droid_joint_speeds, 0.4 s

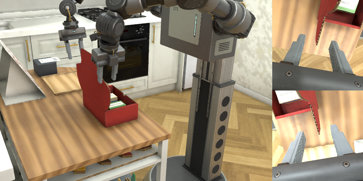R joints 118 21 -125 83 -57 36 -112, 605 -183 238, -2 22 -98, 100 -5 -3, 47. L joints 117 13 -126 75 -56 40 -115, 621 133 238, -3 -22 -98, -100 5 2, 45. Torso joints 781. Base. Camera 1123 1066 657, -51 -76 -41, -83 56 1

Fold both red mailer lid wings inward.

[-0.15, -0.01, 0.02, 0.04, 0.09, -0.19, 0.08, 0.67, -0.15, -0.01, 0.01, 0.02, 0.08, -0.14, 0.03, 0.67, 0.000, 0.000, 0.000, 0.000]
